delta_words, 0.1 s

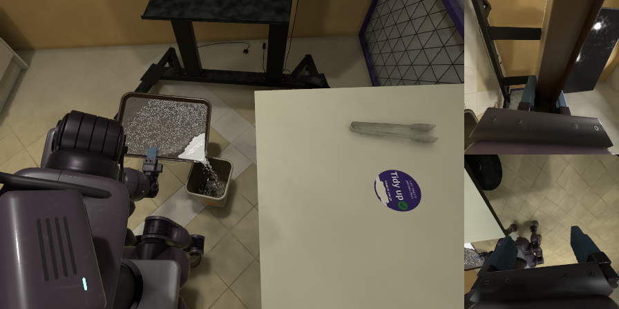R 156 564 -359, 0 100 1, -1 1 -100, 94. L -423 1073 578, 7 -17 98, 14 -97 -18, 22. Camera 1537, -6 89 46, 100 7 0

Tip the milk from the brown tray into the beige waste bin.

R right 0 L right 1 up 4 near 1 tipaway 2 close 22
